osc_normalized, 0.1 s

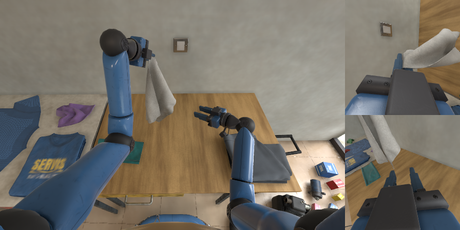R 599 -135 1058, 59 75 -30, 79 -62 0, 39. L 695 91 1301, 72 -33 -62, -59 19 -79, 6. Base. Head 0 52. Camera 106 0 1656, 62 0 -78, 0 -100 0

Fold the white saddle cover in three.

[-0.002, 0.004, -0.015, 0.006, -0.008, 0.019, 0.17, 0.007, -0.009, -0.018, 0.000, 0.000, -0.062, 0.95, 0.000, 0.000, 0.000, 0.000, 0.000]
